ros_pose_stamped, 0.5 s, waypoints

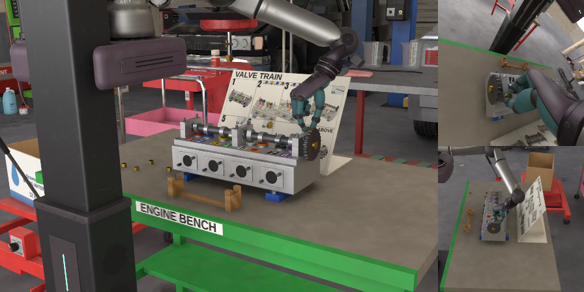R 464 -224 175, 0 -1 -100, -84 54 0, 2, tips 15 34 124, 16 59 125, 6 44 69, -10 40 61, -21 40 55. Base. Camera -735 -825 499, 77 57 -27, 59 -81 -3
pose: {position: {x: 0.4643, y: -0.2238, z: 0.1750}, orientation: {x: 0.479, y: -0.878, z: 0.004, w: 0.005}}
gripper: {position: 0.0024}
thumb: {thumb_x: 0.0147, thumb_y: 0.0341, thumb_z: 0.1239}
index: {index_x: 0.0160, index_y: 0.0588, index_z: 0.1249}
middle: {middle_x: 0.0065, middle_y: 0.0440, middle_z: 0.0690}
ring: {ring_x: -0.0100, ring_y: 0.0403, ring_z: 0.0609}
little: {little_x: -0.0207, little_y: 0.0396, little_z: 0.0550}
base: {forward: 0.0000, left: 0.0000, turn_left: 0.000}

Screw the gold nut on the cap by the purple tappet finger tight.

pose: {position: {x: 0.4644, y: -0.2227, z: 0.1755}, orientation: {x: -0.155, y: -0.988, z: -0.001, w: 0.000}}
gripper: {position: 0.0000}
thumb: {thumb_x: 0.0166, thumb_y: 0.0467, thumb_z: 0.1197}
index: {index_x: 0.0178, index_y: 0.0464, index_z: 0.1208}
middle: {middle_x: 0.0065, middle_y: 0.0441, middle_z: 0.0641}
ring: {ring_x: -0.0099, ring_y: 0.0417, ring_z: 0.0566}
little: {little_x: -0.0208, little_y: 0.0396, little_z: 0.0523}
base: {forward: -0.0001, left: 0.0004, turn_left: 0.000}
